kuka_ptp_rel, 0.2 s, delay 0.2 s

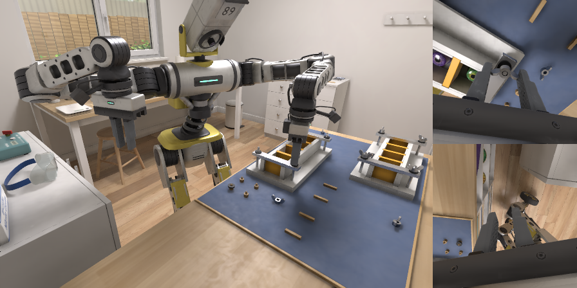R joints 121 81 -98 119 -74 107 92, 330 -350 201, 0 0 -100, -78 -62 0, 22. L joints 101 27 -99 90 -81 86 99, 473 95 110, 1 1 -100, 60 -80 0, 38. Torso joints 371. Base. Camera 904 -432 452, -78 46 -42, 50 86 1

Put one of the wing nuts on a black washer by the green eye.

L: PTP_REL {A1 -0.33, A2 0.07, A3 0.42, A4 0.07, A5 -0.31, A6 0.26, A7 -7.40}
L: GRIP(28.2)
